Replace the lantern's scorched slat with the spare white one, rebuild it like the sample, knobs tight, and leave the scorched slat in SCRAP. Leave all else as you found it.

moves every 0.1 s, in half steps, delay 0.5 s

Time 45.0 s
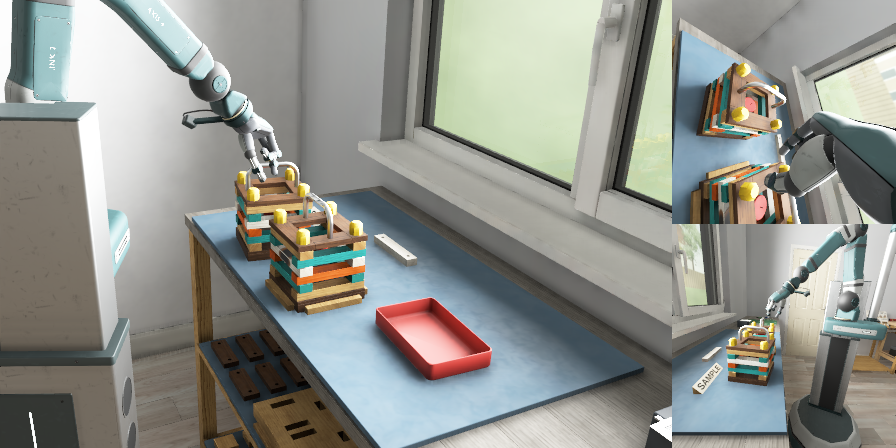C523 R468617597530594485543500590019t515523625i515570626m506543575e392508534

R532544467524560528500t500501500
R528542468528562526500
R522538470532562521500
R513534474536560517500
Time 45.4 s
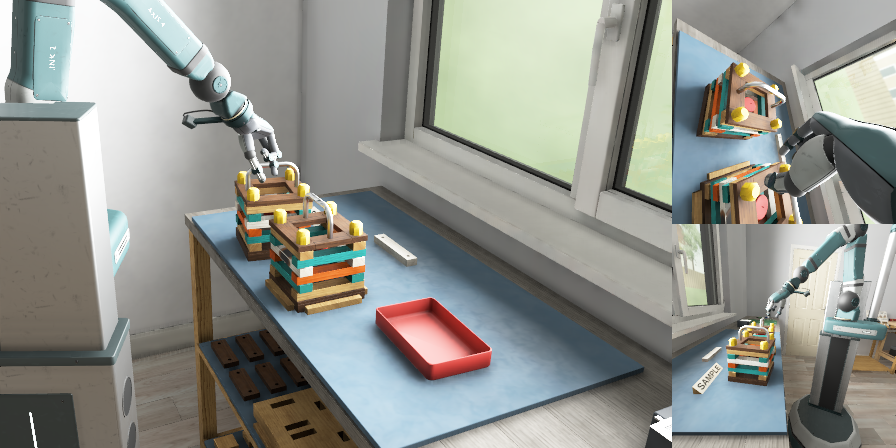C523 R469618596527595486548499588019t515523625i515570626m506543575e393508534

R507530483539558513500
R504528486542558511500
R500526488542552511500t500506500i500493500
R501516493526532506500i500489500
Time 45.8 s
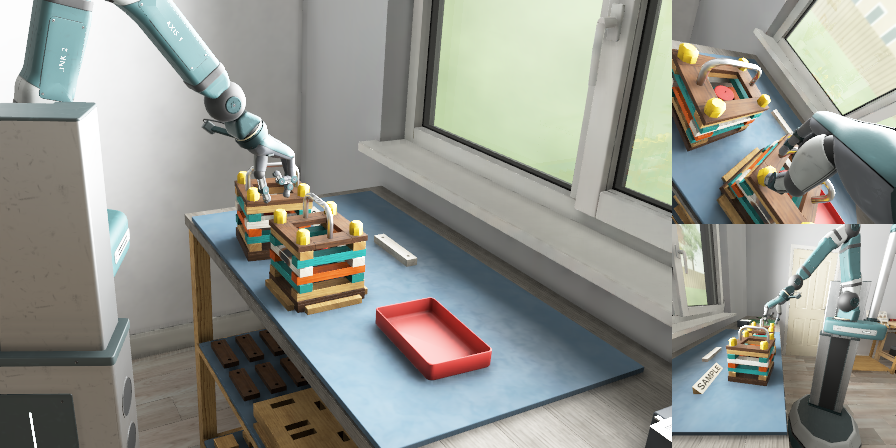C523 R474627590503600498581499559019t515523625i515570626m506543575e401510538

R501504497508512502500t500506500i500494500
Rt500506498i500494498
R500500500500500500500t502519494i503483494m500500497
Rt503530488i505472488
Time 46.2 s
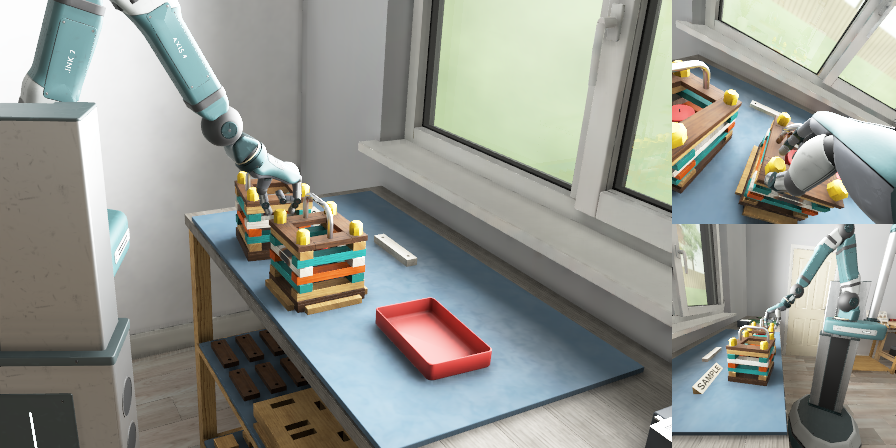C523 R476634588497596528598498517018t515523625i515570626m506543575e407512540

Rt504534486i506469485m500500497
Ri506469485m500500497
Rm500500497
Ri506470486m500500497
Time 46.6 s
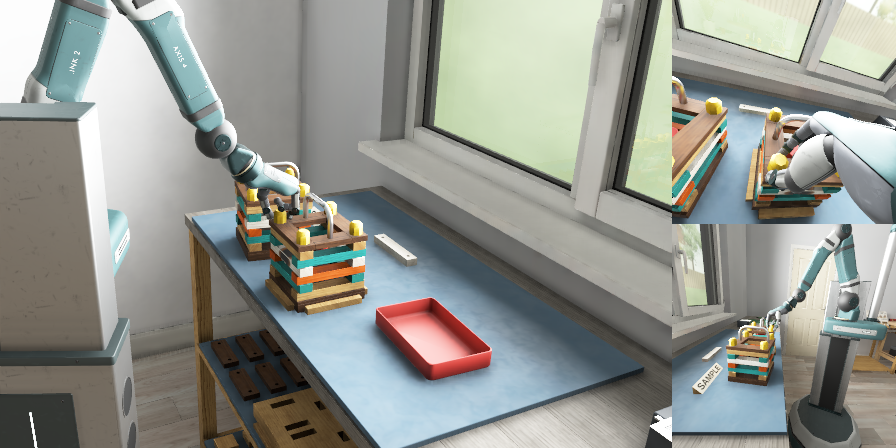C523 R476636587499592539600500503012t515527625i515565626m506544575e409512541

R500496500497496499500m500500497
R502496504480478497500
R501494506463458495500m500500497
R500494509458448491500
